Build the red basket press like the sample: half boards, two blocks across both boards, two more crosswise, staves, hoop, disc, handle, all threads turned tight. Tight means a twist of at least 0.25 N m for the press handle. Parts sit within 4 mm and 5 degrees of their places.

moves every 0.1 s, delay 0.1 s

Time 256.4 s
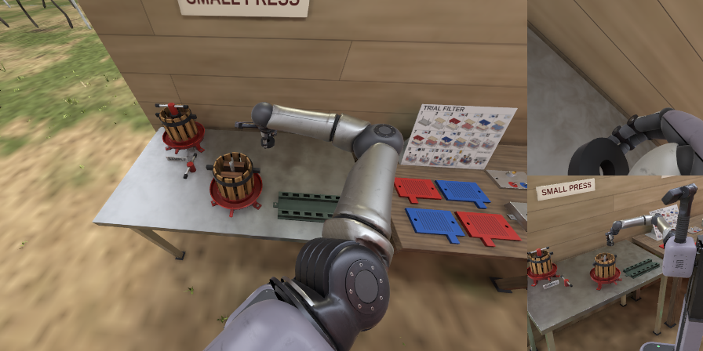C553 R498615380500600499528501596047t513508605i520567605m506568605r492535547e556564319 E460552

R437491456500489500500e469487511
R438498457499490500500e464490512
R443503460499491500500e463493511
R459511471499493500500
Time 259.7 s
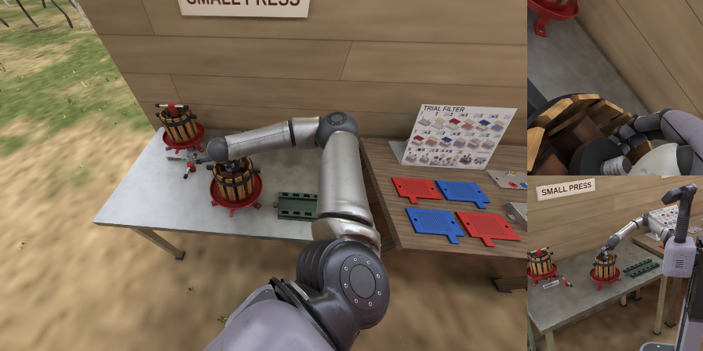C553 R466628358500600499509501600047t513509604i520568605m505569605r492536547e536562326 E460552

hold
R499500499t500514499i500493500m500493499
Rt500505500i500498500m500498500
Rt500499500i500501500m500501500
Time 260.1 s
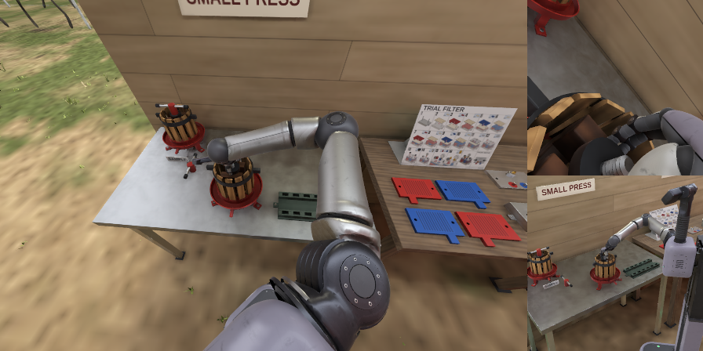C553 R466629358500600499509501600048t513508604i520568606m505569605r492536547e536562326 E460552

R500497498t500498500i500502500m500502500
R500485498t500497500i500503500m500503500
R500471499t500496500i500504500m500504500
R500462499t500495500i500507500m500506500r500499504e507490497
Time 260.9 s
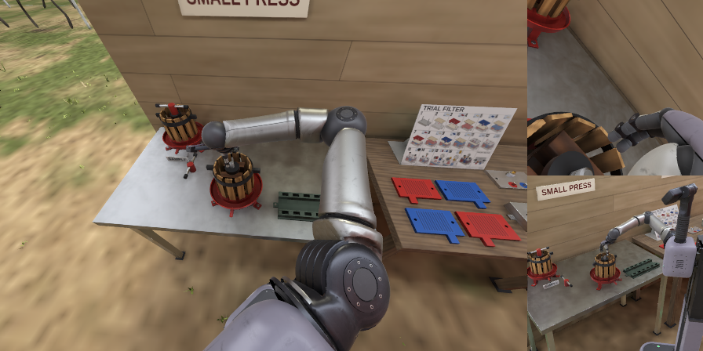C553 R466615358500600499509501600063t513501605i520577606m505577606r492535551e538559325 E460552

hold
hold
Rr500500501
hold
hold
R500500499
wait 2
B501501499
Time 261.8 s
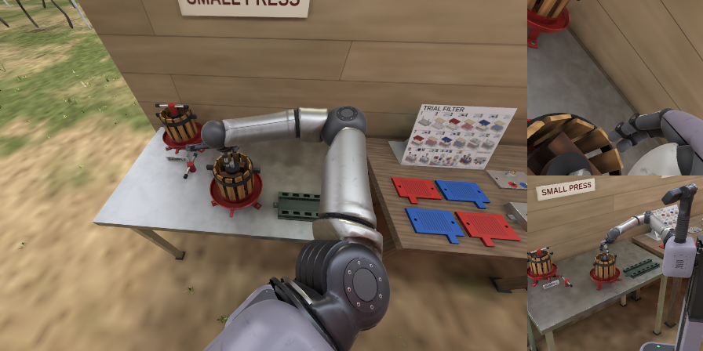C553 R466615358500600499509501600063t513501605i520577606m505577606r492534555e538558325 E460552

B504505498
B508511495
B512517492
B517522489
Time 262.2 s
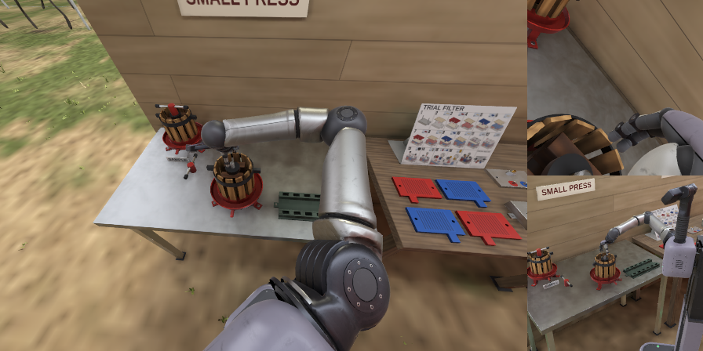C553 R465615358500600499509501600063t513501605i520577606m505577606r492534555e537558325 E460552

B521527487
B525532485
B528537482
R498500499 B532541480
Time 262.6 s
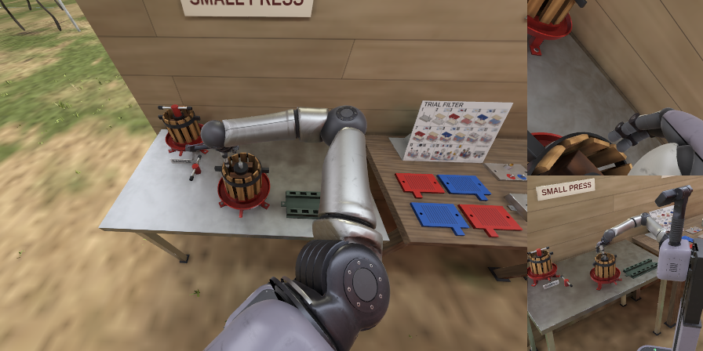C553 R465615358500600499509501600063t513501605i520577606m505577606r492534555e537558325 E460552

B535545478
B538548476
B540551475
B542554474
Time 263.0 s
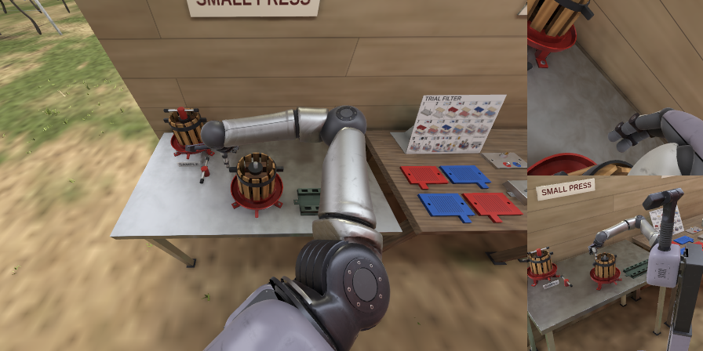C553 R465615358500600499509501600063t513501605i520577606m505577606r492534555e537558325 E460552

B544556473
B546557472
B547558471
B547559471
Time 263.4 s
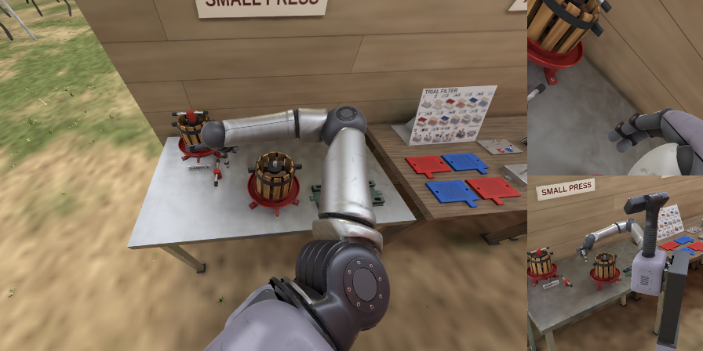C553 R465615358500600499509501600063t513501605i520577606m505577606r492534555e538558325 E460552

B546558471
B545557472
B545556472
B544555473
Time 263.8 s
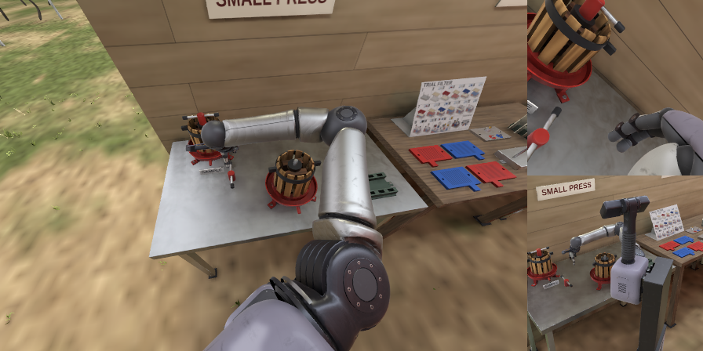C553 R466615358501600499509501600063t513501605i520577606m505577606r492534555e538558325 E460552

B542553474
B539550476
B536547477
B533543479
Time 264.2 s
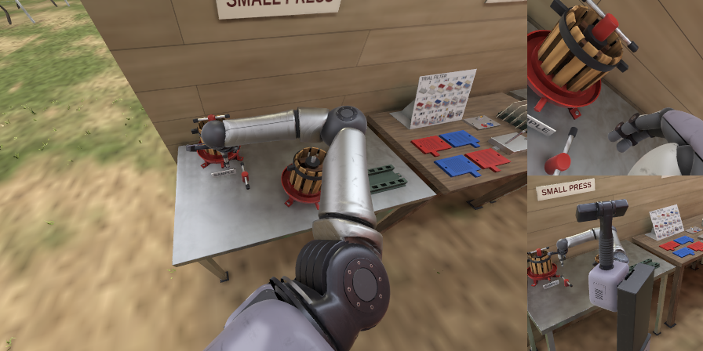C553 R466615358501600499509501600063t513501605i520577606m505577606r492534555e539558325 E460552

B530539481
B527535483
B523530485
B519525488
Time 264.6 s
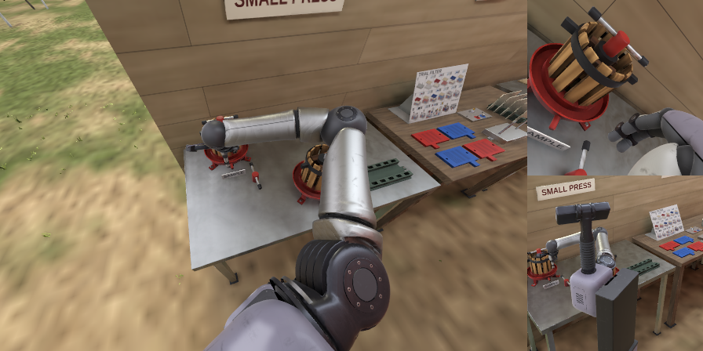C553 R466615358501600499509501600063t513501605i520577606m505577606r492534555e537558324 E460552

B515519491
B511514493
B506508496
hold
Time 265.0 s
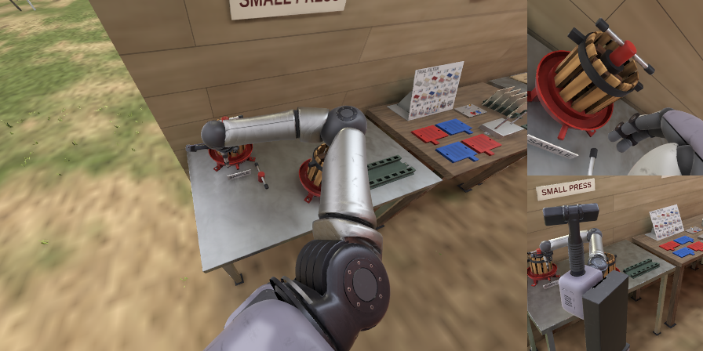C553 R466615358501600499509501600063t513501605i520577606m505577606r492534555e539558325 E460552

hold
hold
hold
hold
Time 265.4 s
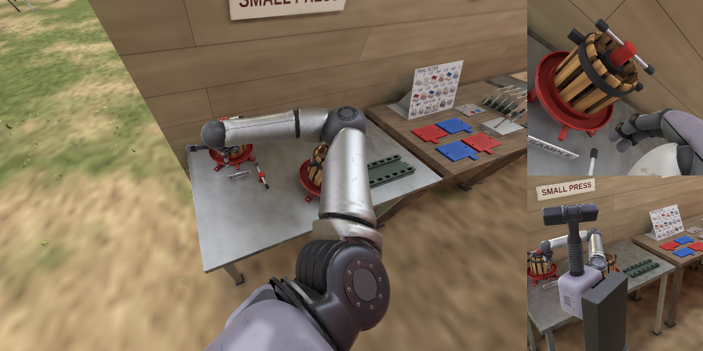C553 R466615358500600499509501600063t513501605i520577606m505577606r492534555e538558325 E460552

hold
hold
hold
R507505504500508500500t500505500i500497500m500495500
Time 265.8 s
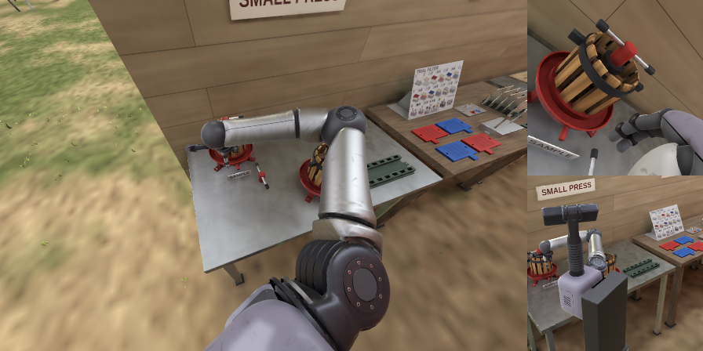C553 R466615358500600499509501600063t513501605i520577606m505577606r492534555e538558325 E460552

R514513509500516500500
R523525516500527500500t500505500i500497500m500495500
R529533521501534500500t499505500i500496500m500496500
R534538524501538500500
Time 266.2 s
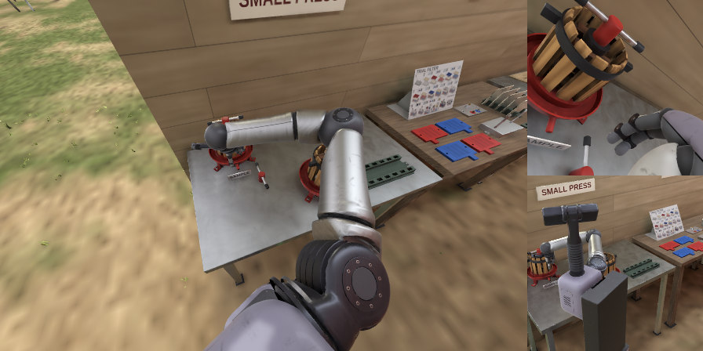C553 R471621362500600499530501595054t513506605i520574606m505572606r492534555e537560325 E460552

R535540525501540499500i500496500e489519505
R536540525501541499500t500503500i500499500m500498500
R535541525501541499500t501508500i500497500m500496499r500500498
R534542524501538500500t500501500i500499500m500500499r500499500
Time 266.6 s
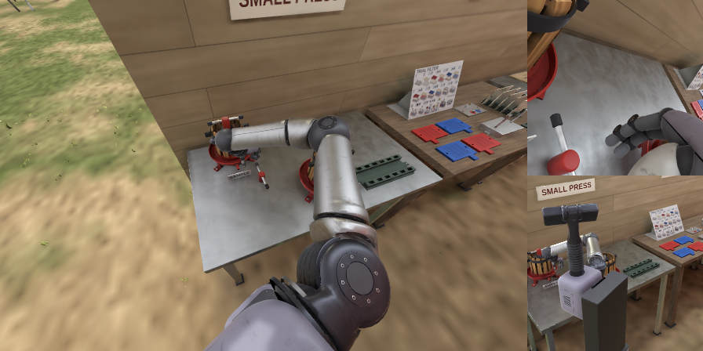C553 R483635371500600499572500570047t512510605i520570606m505569606r492534555e533566327 E460552

R530543521501534500500t500498500m500501500
R521540513501523500500r500500501
R511533506501512500500
R503520501
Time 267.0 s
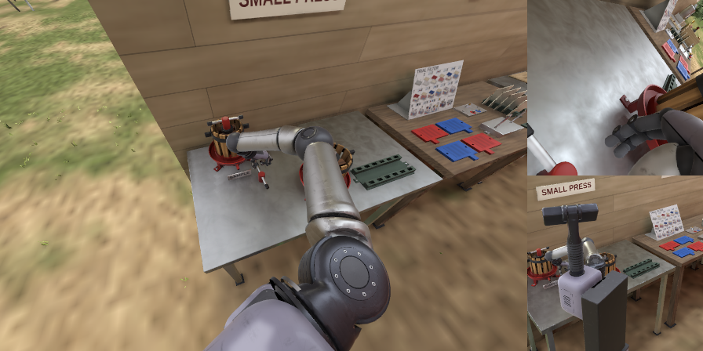C553 R493650378500600500592500538047t513510605i520569606m505569605r492534555e526573328 E460552

hold
hold
hold
R500508499500501500500e498509500
R500518500500502500500
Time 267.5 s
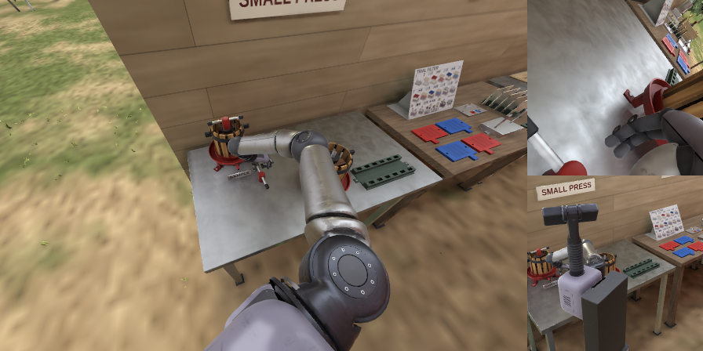C553 R494654379500600500593500537047t513510605i520569606m505569605r492534555e525576328 E460552

R500527500500502500500
R500528500
R500526499500501500500
R500522499t500505500i500496500m500496500
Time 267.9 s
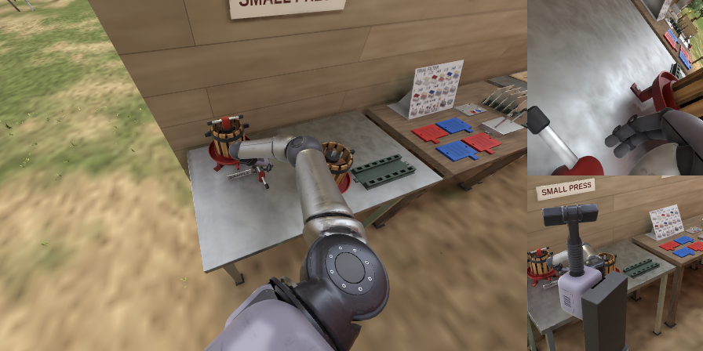C553 R494663379500600500594500535047t513510605i520569606m505569605r492534555e521582327 E460552

R499514499i500495500m500495500
R499507499t500505500i500495500m500495500
Rt500504500i500494500m500495500
Rt500504500i500494500m500495500
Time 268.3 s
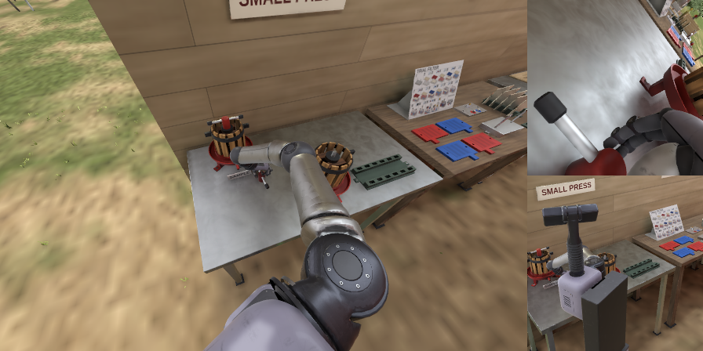C553 R494668379500600500594500535038t513514605i520565606m505564605r492534555e519584327 E460552

Rt500504500i500494500m500495500
Rt500504500i500494500m500495500
Rt500501500i500498500m500499500
Rt501511498i499494498m500495498r500500499
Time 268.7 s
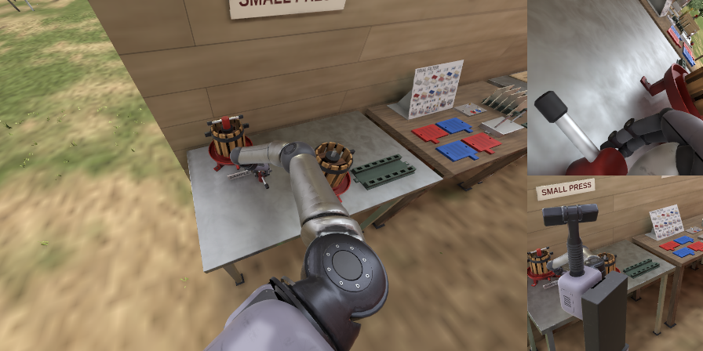C553 R494668379500600500594500535030t513517605i520559606m505560606r492534555e518584327 E460552

Rt502522494i499489497m500491496r500500497
Rt502528490i498485495m500487494
Rm500487495
Rt502528490i498484495m500486495r500500498
Rr500500498
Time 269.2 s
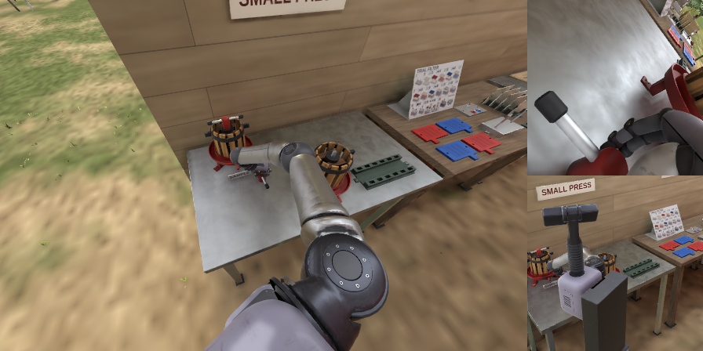C553 R493668379500600500594500535026t513519604i520558605m505558605r492534552e519584327 E460552

R501496499r500500498
R501485499500499500500
R504471499500497500500t503528490r500500498
R513454498501489500500e538471502
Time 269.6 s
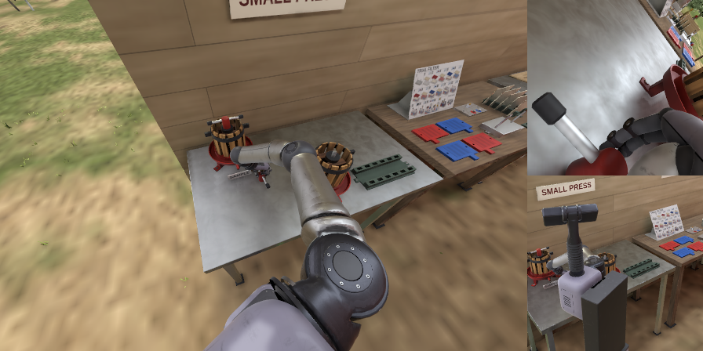C553 R494664379500600500593500536026t512519604i521557605m506558605r492534550e521582327 E460552

R524442496501481500500e557466498
R533437495500474500500r500501498
R537436494500471500500
R538437493500469500500
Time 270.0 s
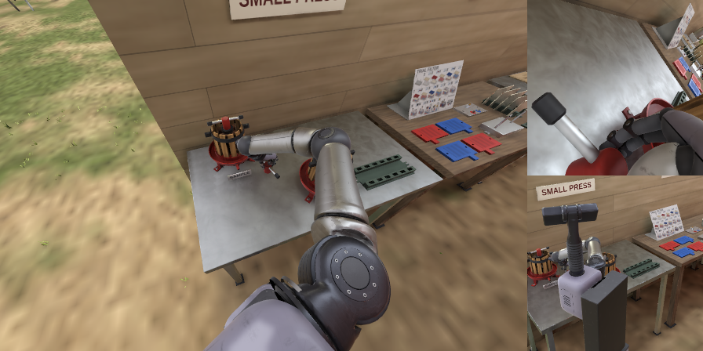C553 R502647378500600500583500556026t512519604i521557605m506558605r492535548e536573326 E460552

R537437493500469500500
R538438494500468499500t504528490r500501499
R539439494500468499500
R543441494500467499500
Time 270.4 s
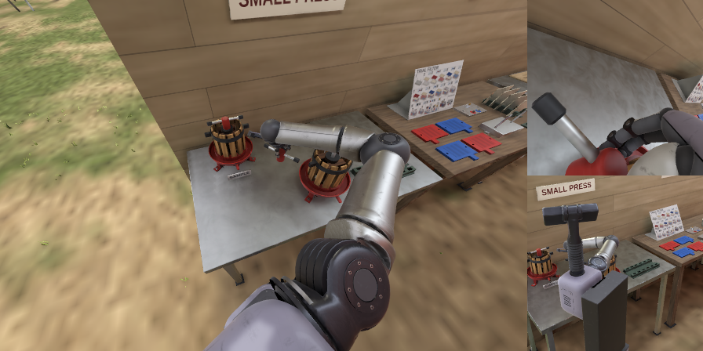C553 R516626377500600500556500583026t513519604i521557605m506558605r492535547e562569316 E460552

R547445494500467499500
R554454494500466499500e536533454
R560464493500465499500
R566478492500466499500
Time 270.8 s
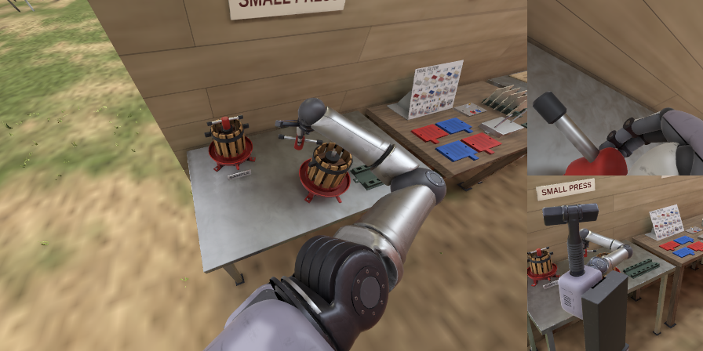C553 R533608375500600500518500598026t513519604i521557605m506558605r492536546e578579300 E460552

R569488492500467499500
R568497493500469499500
R562502494501472500500
R542511495501480500500
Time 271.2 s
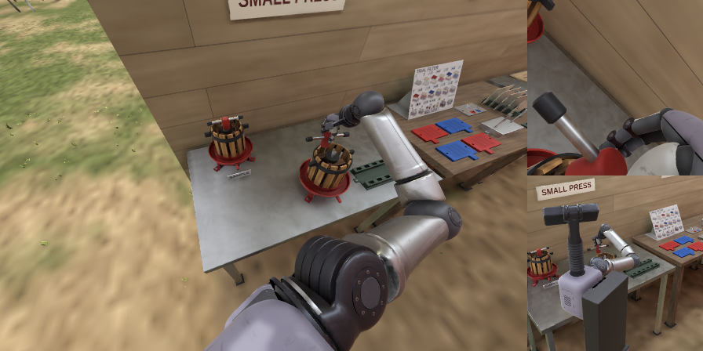C553 R557604373500600500479500598026t513519604i521557605m506558605r492536546e585589287 E460552

R522518497500489499500
R506515498
R500508499
hold
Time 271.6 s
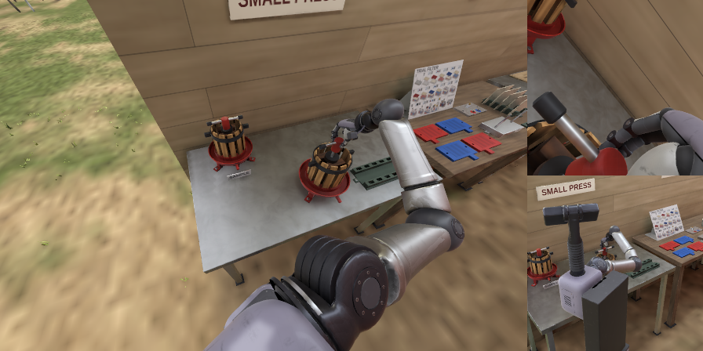C553 R565610372500600500466500594026t513519604i521557605m506558605r492536546e586592282 E460552

hold
hold
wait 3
R497498500
hold
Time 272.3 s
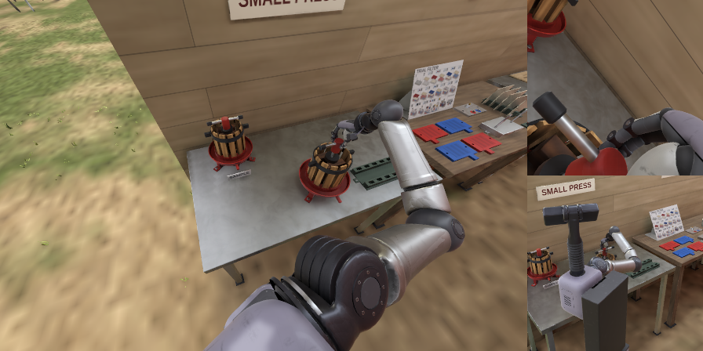C553 R565610372500600500466500594026t513519604i521557605m506558605r492536546e586592282 E460552

Rt505528490
hold
R499497499
hold
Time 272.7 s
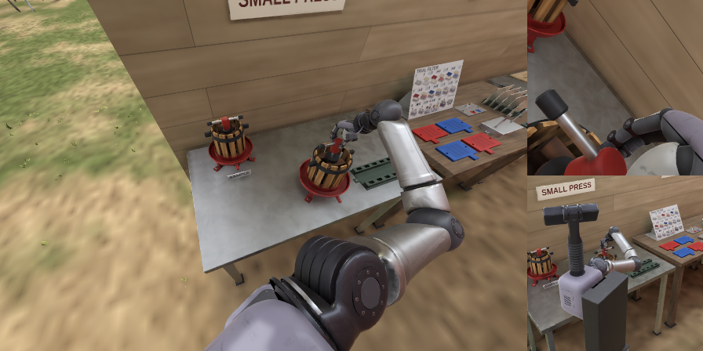C553 R565611372500600500466500594026t515519605i521557605m506558605r492536546e586592282 E460552

R500498499
R500500500501500499500t501529489
R500502500501500498500
R500504500
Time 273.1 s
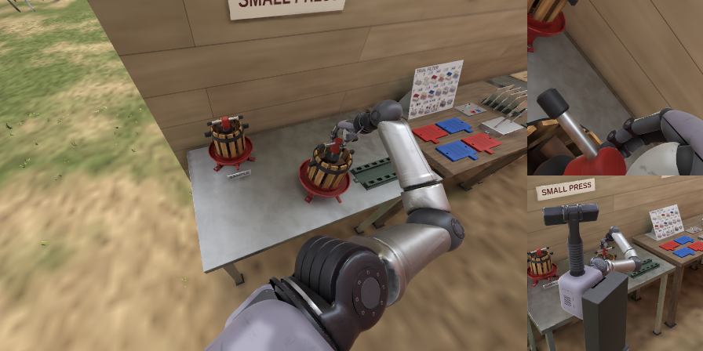C553 R566611373501600501466500594026t515519605i521557605m506558605r492536546e586592282 E460552

R499504499
R499505499
R498505499
R499504499
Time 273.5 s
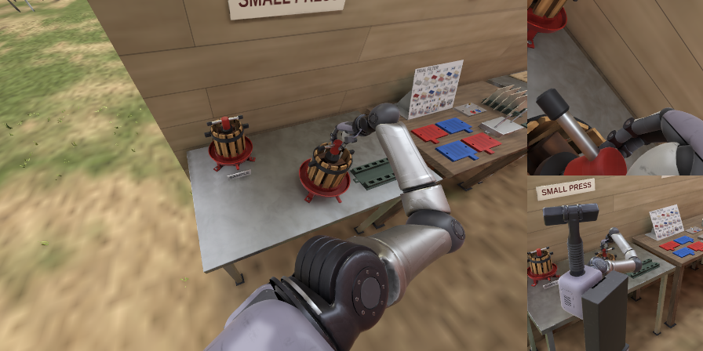C553 R566614373502600501466500594026t515519604i521557605m506558605r492536546e586593281 E460552

hold
hold
R499498500
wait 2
R499499500500519500500
